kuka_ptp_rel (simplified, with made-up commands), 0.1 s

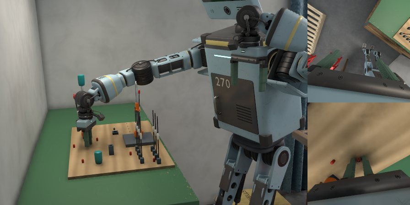R joints 90 24 -103 29 -79 73 49, 619 -370 30, 0 0 -100, 70 71 0, 21. L joints 130 69 -86 120 116 -111 56, 322 333 378, 0 0 -100, 0 -100 0, 110. Torso joints 506. Base. Camera 1141 1167 625, -48 -84 -25, -86 50 -4

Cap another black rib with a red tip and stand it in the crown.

; hold
